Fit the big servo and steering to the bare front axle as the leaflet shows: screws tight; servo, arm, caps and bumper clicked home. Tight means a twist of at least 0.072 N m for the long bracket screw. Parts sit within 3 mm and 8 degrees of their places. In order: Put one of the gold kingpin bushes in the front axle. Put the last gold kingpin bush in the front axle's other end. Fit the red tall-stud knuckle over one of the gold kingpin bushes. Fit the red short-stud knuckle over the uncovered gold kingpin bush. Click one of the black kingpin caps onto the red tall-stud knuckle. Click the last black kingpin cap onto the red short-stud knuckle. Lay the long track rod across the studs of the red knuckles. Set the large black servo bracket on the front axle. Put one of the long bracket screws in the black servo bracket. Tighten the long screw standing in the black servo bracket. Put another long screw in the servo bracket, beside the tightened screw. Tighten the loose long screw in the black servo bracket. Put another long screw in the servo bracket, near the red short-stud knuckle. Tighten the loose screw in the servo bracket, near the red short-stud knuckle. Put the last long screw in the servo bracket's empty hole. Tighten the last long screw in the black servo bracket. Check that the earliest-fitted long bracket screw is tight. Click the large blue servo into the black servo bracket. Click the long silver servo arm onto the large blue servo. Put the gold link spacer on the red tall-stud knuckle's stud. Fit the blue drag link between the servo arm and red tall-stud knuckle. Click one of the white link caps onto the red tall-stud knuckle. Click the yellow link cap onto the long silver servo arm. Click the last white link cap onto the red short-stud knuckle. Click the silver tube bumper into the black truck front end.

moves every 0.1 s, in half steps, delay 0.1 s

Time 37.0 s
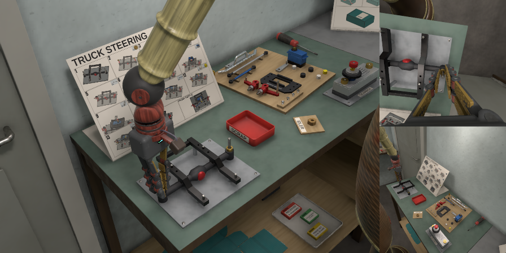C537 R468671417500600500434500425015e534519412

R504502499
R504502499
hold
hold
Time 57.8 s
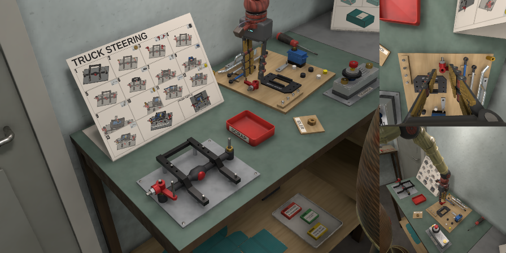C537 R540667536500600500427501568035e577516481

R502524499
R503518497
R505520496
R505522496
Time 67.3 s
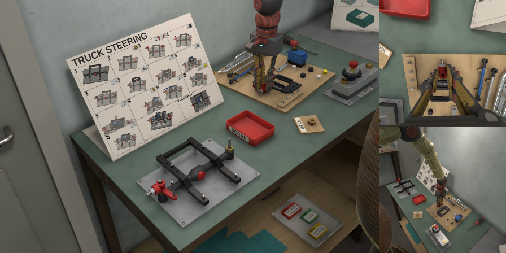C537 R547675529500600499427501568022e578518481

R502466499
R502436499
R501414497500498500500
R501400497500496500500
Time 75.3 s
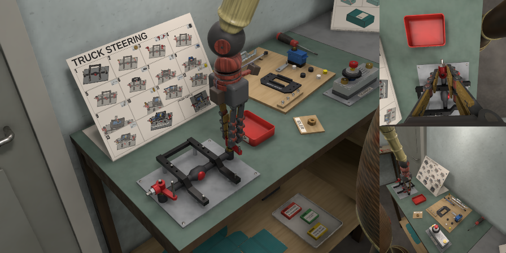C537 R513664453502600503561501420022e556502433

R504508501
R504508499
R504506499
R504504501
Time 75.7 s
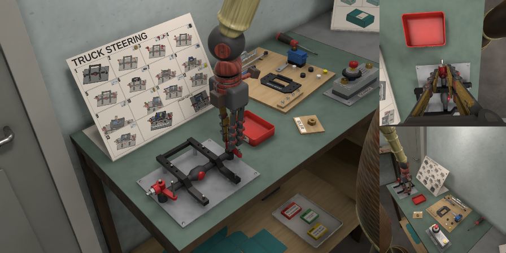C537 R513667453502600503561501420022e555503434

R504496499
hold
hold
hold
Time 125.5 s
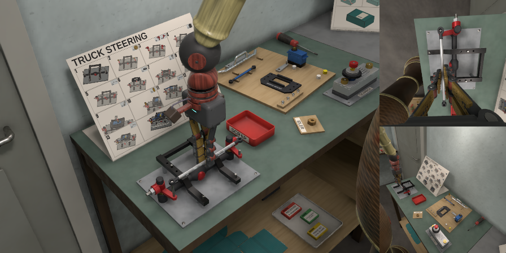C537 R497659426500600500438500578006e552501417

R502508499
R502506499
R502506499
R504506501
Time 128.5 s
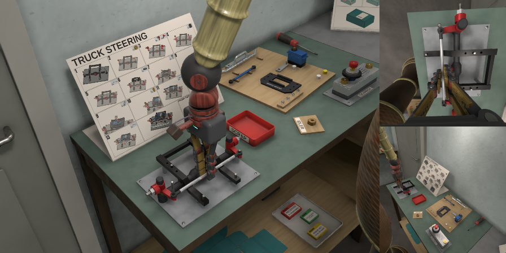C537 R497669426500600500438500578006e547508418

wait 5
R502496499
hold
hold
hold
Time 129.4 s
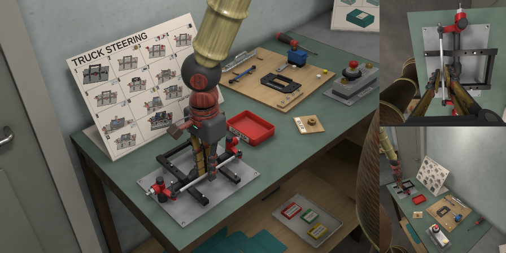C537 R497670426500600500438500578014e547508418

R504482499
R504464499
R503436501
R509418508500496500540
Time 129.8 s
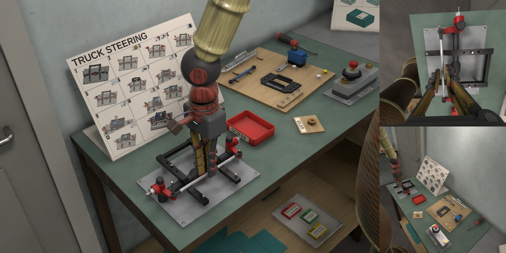C537 R497665426500600500438500578014e549506418

R517412526500488500540
R529424545500482500540
R540450567500474500540
R549474581499466498540
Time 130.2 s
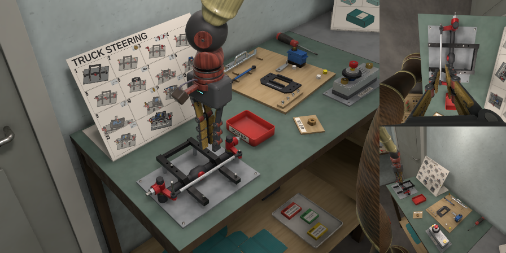C537 R501649433499600500431499572018e559494419

R554490590499462498540
R554494590502462499534
R554496590502462499500
R555496589502460499500
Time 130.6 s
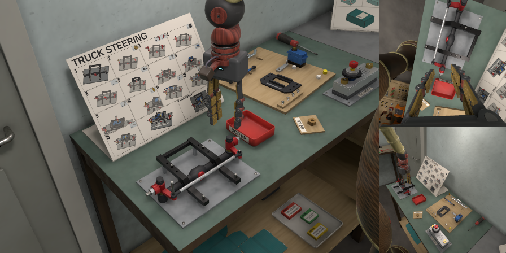C537 R512647452499600500414500551052e566491429

R556498591502460499500
R556498591502462499500
R555498589502462499500
R554496590502462499500
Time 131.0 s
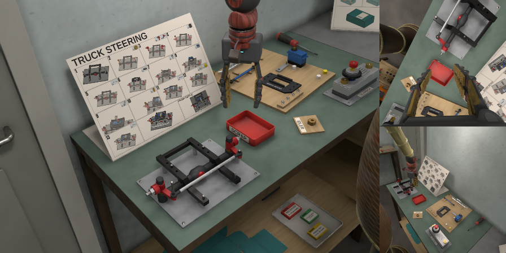C537 R523647471499600500403500524064e572490439

R554496592502462499500
R554498592502462499500
R554498592502462499500
R554498590502462499500
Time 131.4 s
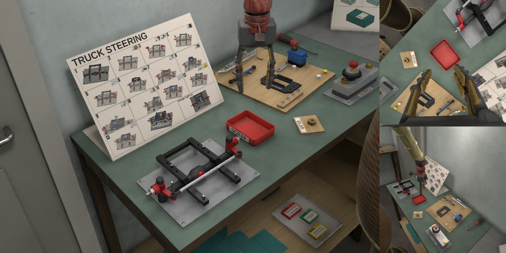C537 R534647491499600499400499497064e578491449

R554496592502460499500
R555498589502460499500
R554498592502462499500
R554498590502462499500
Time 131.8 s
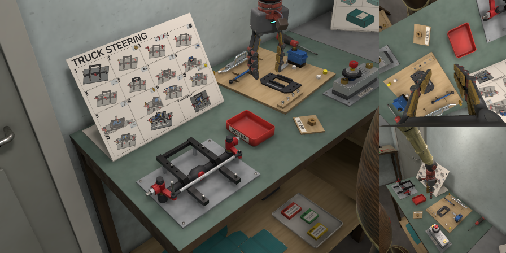C537 R547647513499600499406499465064e585494462

R554498592502462499500
R554500590502462499500
R552508586502464499500
R549518581502466499500
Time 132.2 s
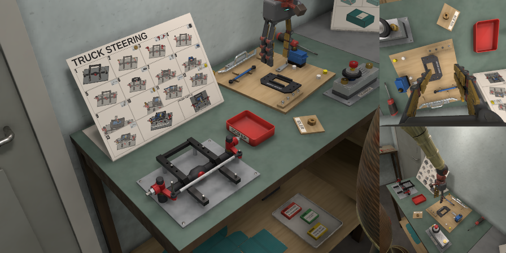C537 R557648530499600499418499443064e590497469

R538532561502474499500
R525542538502484499500
R511540515502492499500
R503528503
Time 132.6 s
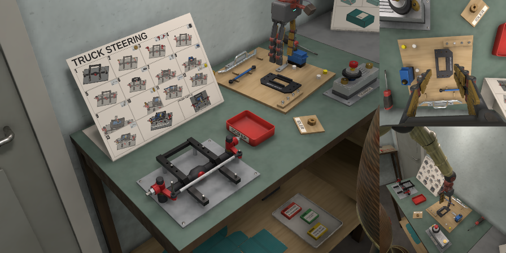C537 R564656542500600499428499430064e593506480

R501516496
R501508496
hold
R502500499
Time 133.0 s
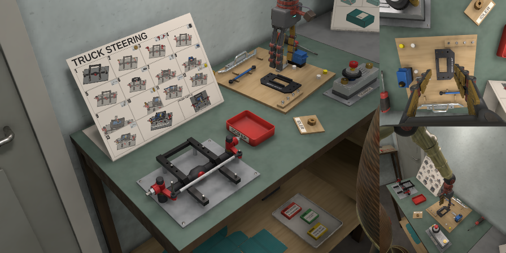C537 R564659541500600500428500430064e592508481

hold
hold
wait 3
R499498496
hold
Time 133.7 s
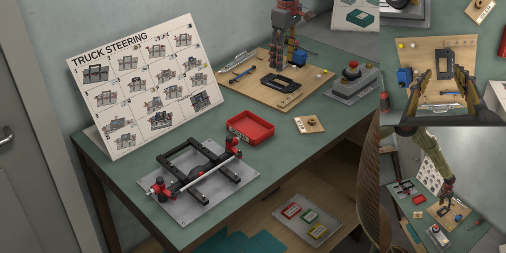C537 R564659542500600500428500430064e592508481

hold
hold
R502506499
R502518499
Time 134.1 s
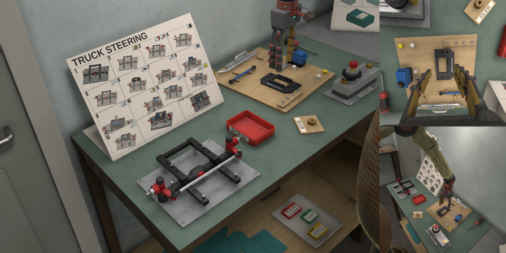C537 R564660541500600500428500430064e592508481

R501536497
R500548500
R501548497
R501540497
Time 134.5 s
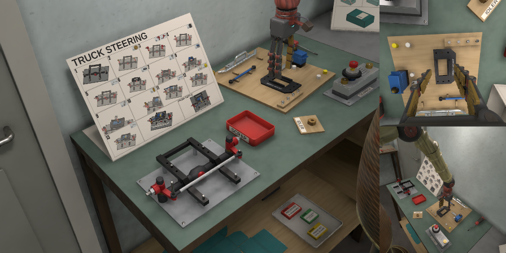C537 R563669542500600500428500430064e590514484

R503526497
R503516497
R502508499
R501506497
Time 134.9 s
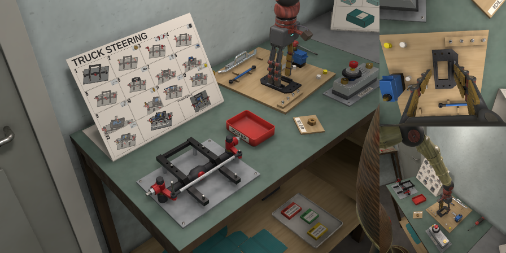C537 R564674542500600500428500430064e589519486

hold
R500500500
R500498500500500500460
R501496497500500500460
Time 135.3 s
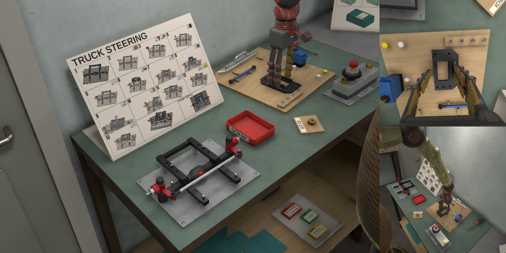C537 R563676542500600500428500430064e589520487

R501496497500500500460
hold
hold
R502496499502500499460
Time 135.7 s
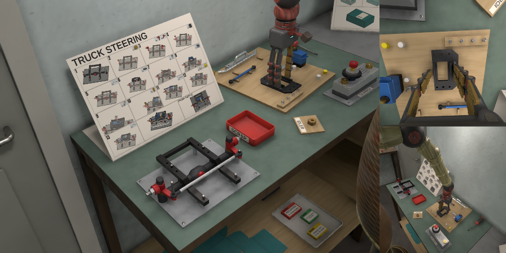C537 R563675541500600500428500430059e589520487

R502496499502500499460
R501496497500500500490
R501496497500500500490
R502496499500500500490
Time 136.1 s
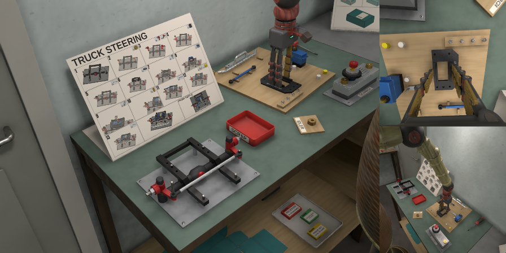C537 R563675541500600500428500430051e589520487

hold
hold
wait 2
R501484497
R501468497
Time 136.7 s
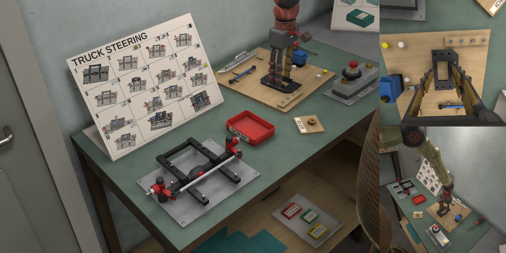C537 R563675542500600500428500430051e589520487

R502440499
R501418497
R496400495500498500500
R491398484498494501500
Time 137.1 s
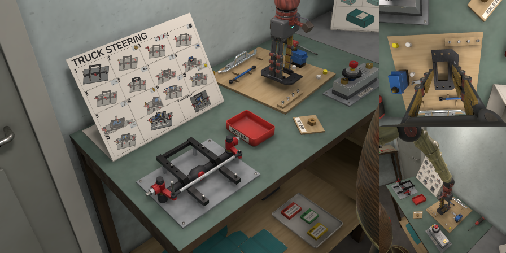C537 R563665542500600501428500430051e591512483

R477412465498486501500
R460434446500478500500
R446462427499470498500
R436482417500466500500
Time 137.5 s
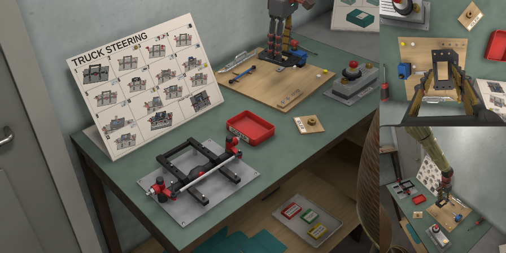C537 R557646533500600501438501422051e590497470

R432494412498464501500
R434496412498464501500
R435496414498462501500
R437496413498462501500
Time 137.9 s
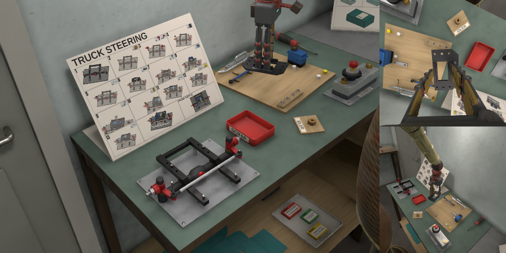C537 R544645517501600501457501410051e584495463

R436496411499464503500
R434496412499464503500
R435496414498464501500
R435498414498464501500
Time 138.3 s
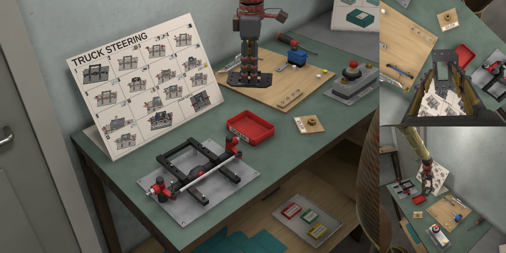C537 R530645499500600501483501401051e577493453

R435498414499462503500
R437496413499462503500
R437496413498464501500
R435496414498464501500
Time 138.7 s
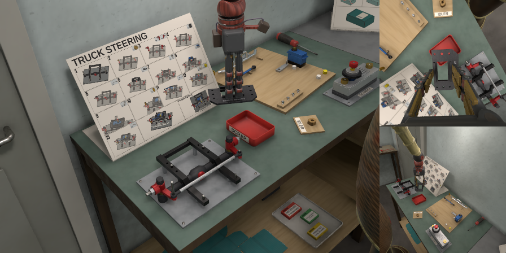C537 R515645481500600501510501401051e569493443

R435498414498464501500
R433498414499462503500
R435500414499462503500
R438506415498464501500
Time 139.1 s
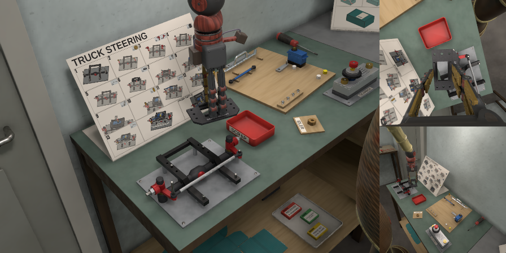C537 R501645462501600501536501407051e561495434

R442520422498468501500
R449534432499472503500
R466542452499480503500
R481544472499488503500
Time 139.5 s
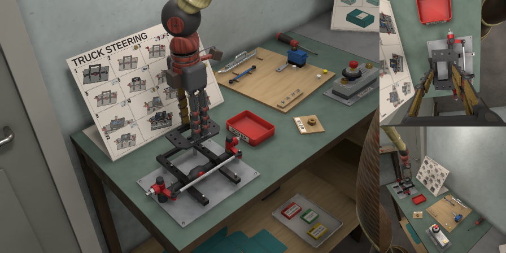C537 R488650446501600501558500418051e553500426

R494536489
R502526499
R504514501
R504506499
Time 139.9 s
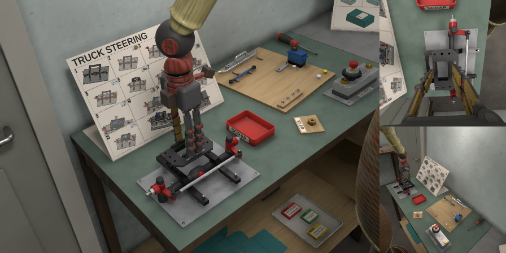C537 R485658442500600500562500421051e548506425

R502502499500500500500
hold
hold
hold
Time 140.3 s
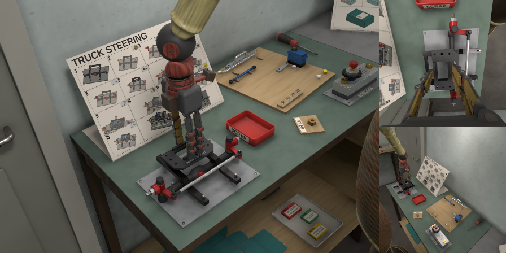C537 R485660442500600500562500421051e547507425

hold
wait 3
R504496501
hold
hold
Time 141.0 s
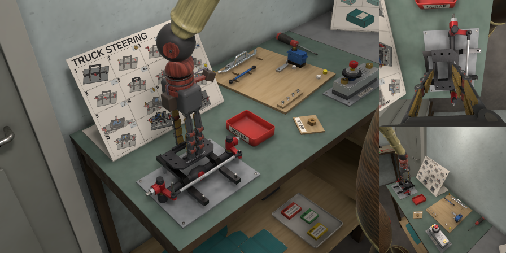C537 R485660442500600500562500421051e547507426

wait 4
R504498499
R504502499
R502506499
R502506499
